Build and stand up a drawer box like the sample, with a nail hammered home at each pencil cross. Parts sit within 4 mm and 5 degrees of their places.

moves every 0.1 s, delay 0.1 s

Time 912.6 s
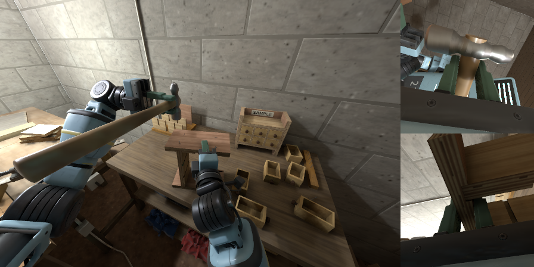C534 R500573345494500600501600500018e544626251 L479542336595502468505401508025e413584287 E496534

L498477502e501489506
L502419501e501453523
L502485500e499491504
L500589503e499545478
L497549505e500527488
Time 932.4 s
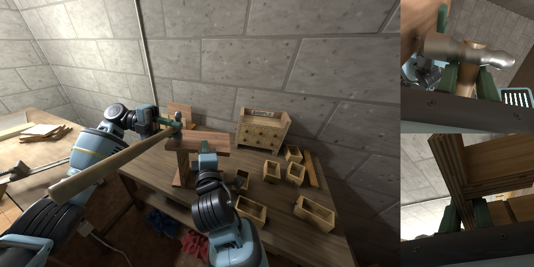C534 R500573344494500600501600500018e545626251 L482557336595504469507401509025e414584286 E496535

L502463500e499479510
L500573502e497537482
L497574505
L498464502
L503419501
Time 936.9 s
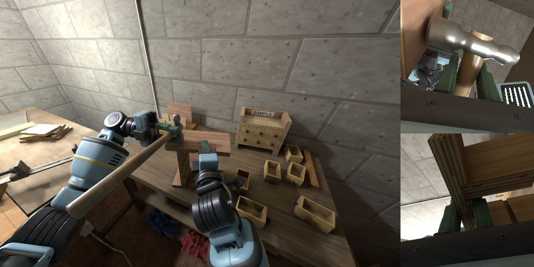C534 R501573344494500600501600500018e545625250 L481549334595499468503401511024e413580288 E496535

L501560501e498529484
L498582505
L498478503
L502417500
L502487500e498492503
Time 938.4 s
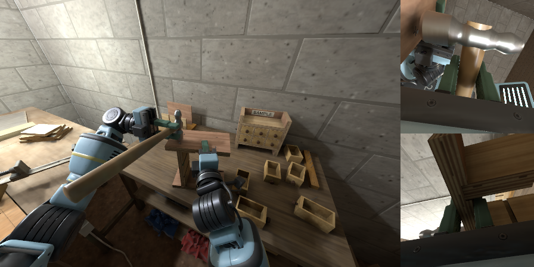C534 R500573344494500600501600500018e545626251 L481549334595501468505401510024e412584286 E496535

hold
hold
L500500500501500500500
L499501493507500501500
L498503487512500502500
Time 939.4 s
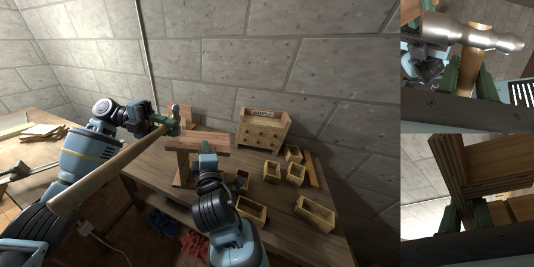C534 R500573344494500600501600500018e545625251 L480550330595507468507400498024e410586284 E496535

L500466502
L500449501
L500511502e497504497
L500595504e495548473
L499566504
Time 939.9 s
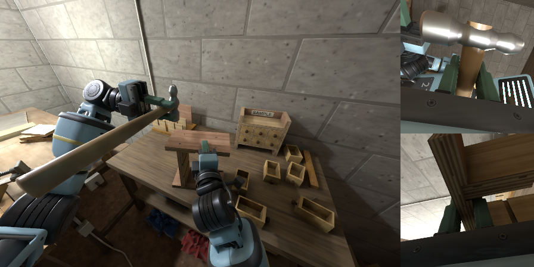C534 R500573345494500600501600500018e545626251 L480548330595508469507400498024e409589283 E496534

L499456501
L502415500
L501498500e498497501
L500592504e496546474
L498548504e498525486
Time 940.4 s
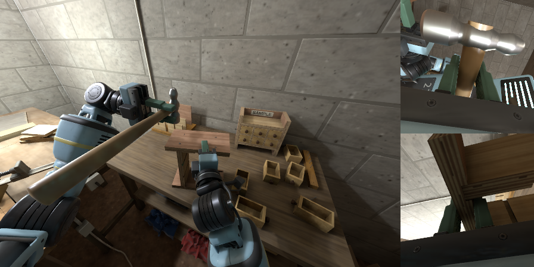C534 R500573345494500600501600500018e544626251 L480551330595508469507400498024e409590282 E496534

L499437501e501466519
L502424501
L501523501
L499595504e498550473
L498527503e498515492
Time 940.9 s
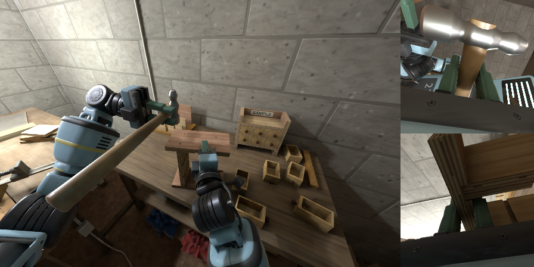C534 R500573344494500600501600500018e545626251 L480554330595507468507400498024e409591282 E496534

L500419501e501455524
L502439500
L501547502
L498592505
L498503502e499502499
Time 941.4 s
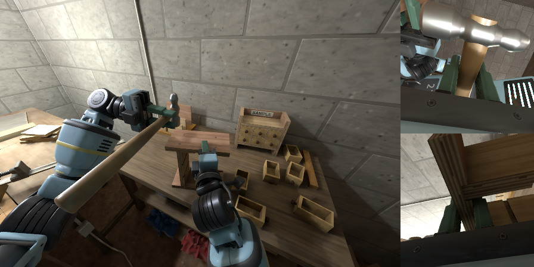C534 R500573344494500600501600500018e545626251 L480557330595507469507400499023e410592281 E496534

L501413501e499450527
L502457500e499475513
L501567502e498534481
L498582505
L498480502
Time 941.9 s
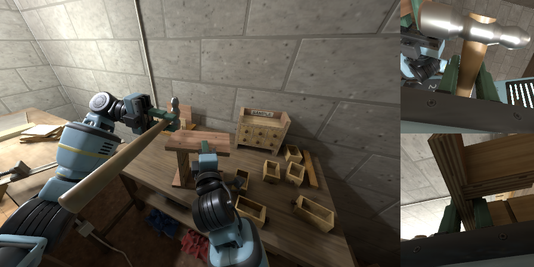C534 R500573344494500600501600500018e545626251 L480559330595506468506400499024e410591281 E496534

L501412500
L502475500e499485507
L500583503e496541476
L498568504
L499457501
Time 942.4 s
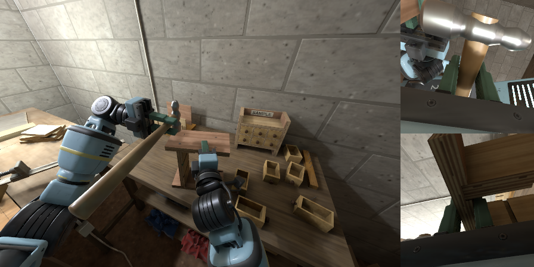C534 R501573344494500600501600500018e545625251 L480560330595505468505400498024e410591281 E496535

L502416501
L501500501e498497500
L499591504e495546474
L498560503
L500476501
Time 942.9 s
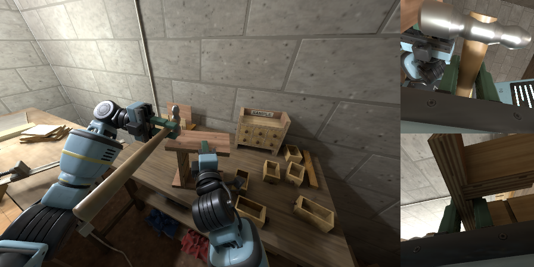C534 R500573344494500600501600500018e545626251 L480561329595505468504400498026e410592281 E496535

L502459501
L501481501
hold
L499500502
hold
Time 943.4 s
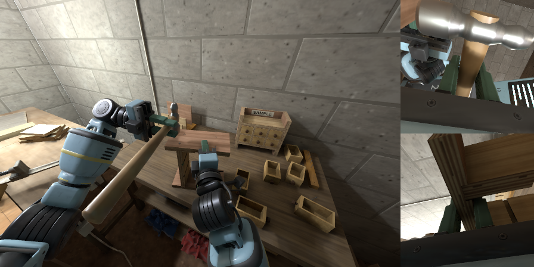C534 R500573344494500600500600500018e545625251 L480550330595507468507400499023e410586284 E496535

R501518504495501497526
R500517504495501498500
R500515504495501500500
R501505503497500501500
R501503497498500501500
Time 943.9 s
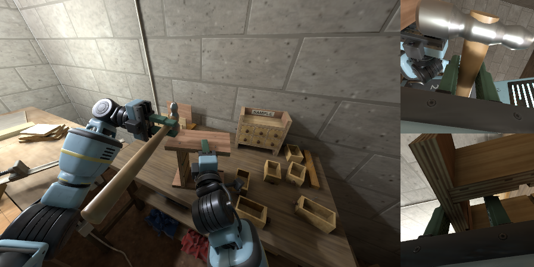C534 R500576344494504600500600496045e545626249 L480550329595507468507400499023e410586284 E496535

R502502485
R502501472
R502501461
R502502459
R503502466e505505477
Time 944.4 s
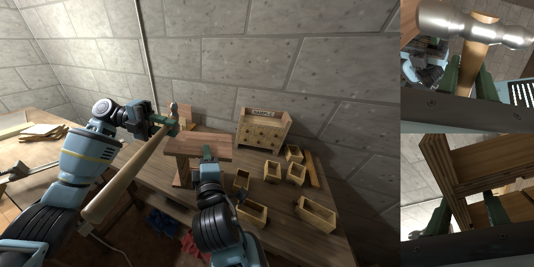C534 R501575332494504600499600496045e545628239 L480550329595507468507400499023e410586284 E496535

R503501477
R501500489
hold
R500500500
hold
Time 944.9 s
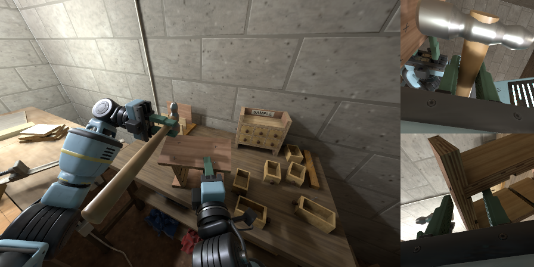C534 R501576323494505600499600495044e546629235 L480550329595507468507400499023e410586284 E496535

hold
hold
hold
hold
hold
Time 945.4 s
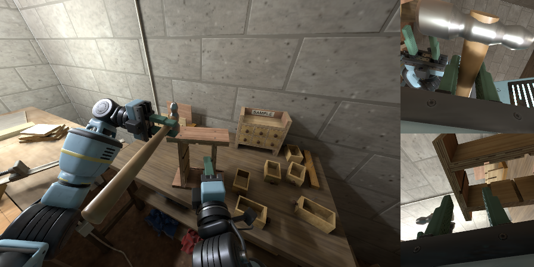C534 R502576324494505600499600495044e546629235 L480550329595507468507400499023e410586284 E496535

hold
hold
hold
hold
hold
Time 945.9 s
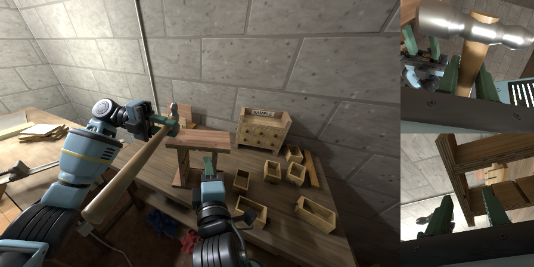C534 R502576324494505600499600495044e546629235 L480550329595507468507400499023e410586284 E496535

hold
hold
hold
hold
hold
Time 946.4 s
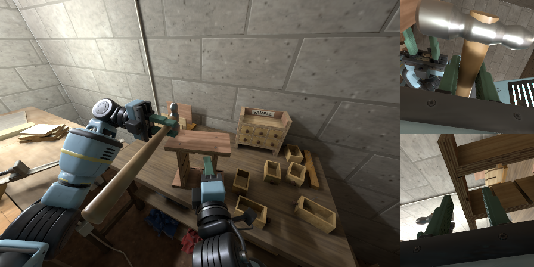C534 R502576324494505600499600495044e546629235 L480550329595507468507400499023e410586284 E496535

hold
R501501500500500500472 L500498500
R507507499498497499500 L500489499
R514515499496494498500 L501478498502500500500
R522523499494490497500 L506467497506499500500
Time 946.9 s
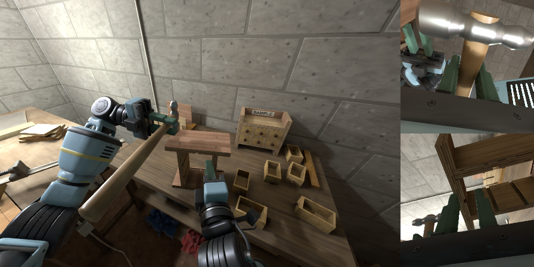C534 R505579323490508599501600492016e552630234 L480546329595507469507400498023e410584285 E496535

R527529498493488496500 L511460496510498500500e502477511
R531533498492486495500 L515454495514497500500e503472513
R527528498493488496500 L516456495515497500500
R514515499496493498500 L511472496510498500500
R503504500
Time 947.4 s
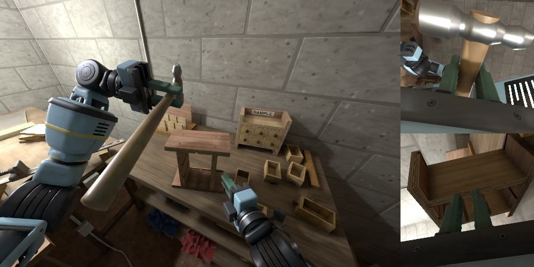C534 R517592323471520594510598482016e580628232 L487525327596514475508403477023e412571291 E496535

hold
hold
hold
hold
L500499499
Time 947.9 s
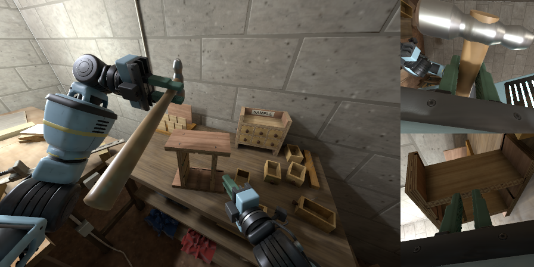C534 R517592323471520594510598482016e580628233 L486525327596514475508403477023e412572291 E496535

L501498498
L501498498
hold
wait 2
R499500500 L498499500 B500500499
R496500500 L496499500 B500499497
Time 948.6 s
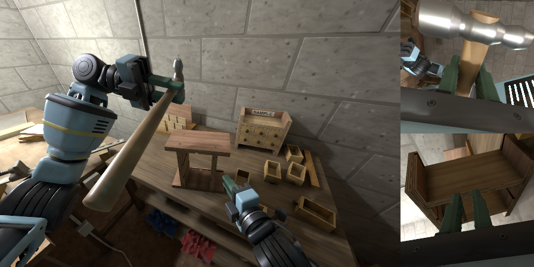C534 R517592323471520594510598482016e580628233 L487525327596514475508403477023e413572291 E496535

R493500501500499500500 L493499500501499500500 B499498494
R490500502500498500500 L490500500501498500500 B499497491
R487500502500497500500 L486499499500497500500 B498497489
R484500503500497500500 L483499499500497500500 B498496486
R481500503500497500500 L480499499500497500500 B498495484
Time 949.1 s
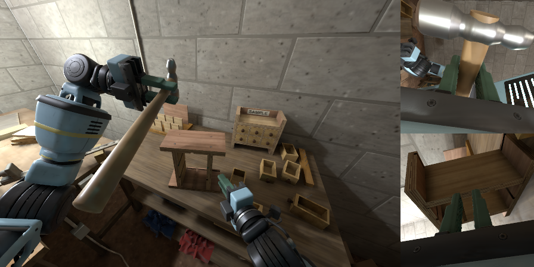C534 R512592324468520593511598482016e577629235 L481525327597514478509403477023e409573289 E496535

R479500503500496500500 L479499499500497500500 B498495482
R478500503500496500500 L478499499500496500500 B497494480
R475500502500496500500 L476500498500496500500 B497494479
R474499501500495500500 L474499497501496500500e480502489 B497494478
R474500502500495500500 L474499497501496500500 B497493477
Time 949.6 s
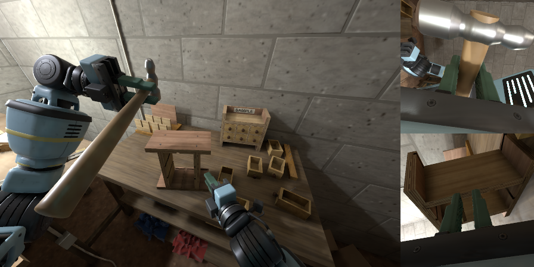C534 R500592325462521590512598483016e570629240 L469525326598514485510403478023e400575285 E496535

R474500502500495500500 L473499498500495500500 B497493477
R474500501500496500500 L475500497500495500500 B497493477
R475499500500496500500 L475499496500496500500 B497494478
R475500500500496500500 L475499495500496500500 B497494479
R477500500500496500500 L477499496501496500500 B497494480
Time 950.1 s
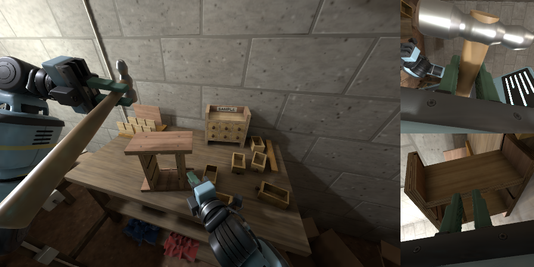C534 R485592326455521587514598484016e562628245 L455525324599514493512403479023e392576279 E496535

R479500500500496500500 L479499496501496500500 B497495482
R482500499500496500500 L483499496500497500500 B498495484
R484499499500497500500 L484500496500498500500 B498496486
R487500499500498500500 L487500497500498500500e490500492 B499497488
R490500499500498500500 L491499497e492499494 B499498491
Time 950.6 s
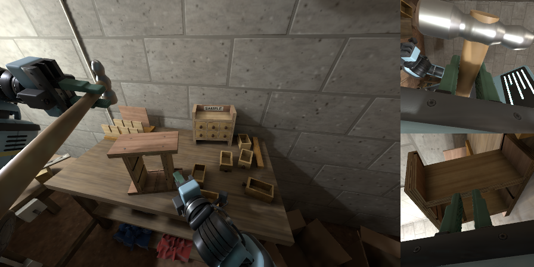C534 R475592326449521584515598485016e556627248 L445526322599514499514403480023e385577274 E496535

R494500499 L494499498500499500500 B499498494
R497500500 L497499499
hold
hold
hold
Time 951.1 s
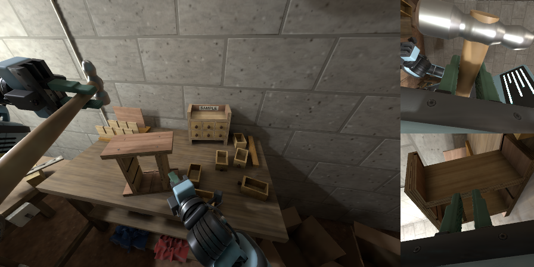C534 R473592326448521583515598485016e555627249 L443525322599514501514403480023e384577273 E496535

hold
hold
R502501500500499500500 L500500500
R504502500499499499500 L500500501
R505502500499499499500 L500499502
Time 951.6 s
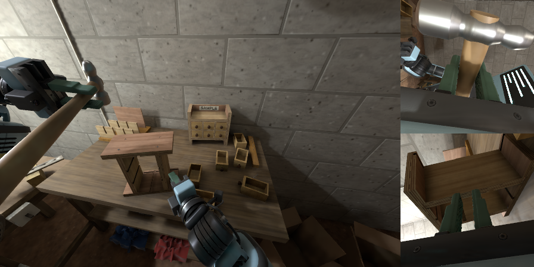C534 R474593326447522582516597484016e556627250 L443526322599514501514403480023e384577273 E496535

R507504501499497499500 L501495501502499500500
R517516503496492496500 L507479500508498501500
R528529505494488494500 L515461500514497503500
R535534506493486493500 L521453500517497505500
R538533507492486492500 L521453500517496505500
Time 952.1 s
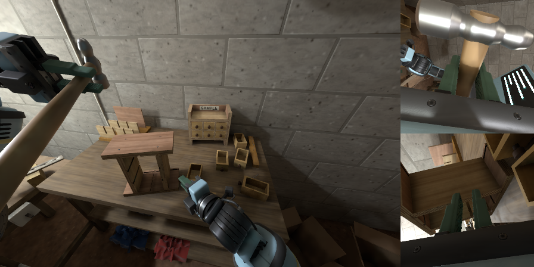C534 R486605328436534569528594480016e577623255 L449510323598518508520410461023e386567279 E496535

R541523511490491490500 L520458499517496504500
R544513516489497488500 L521465497517496504500
R543500519490503487500 L525475496517496504500e508480508
R541490521491508487500 L528481496517496503500e507487506
R538486521492510488500 L528485496518496503500
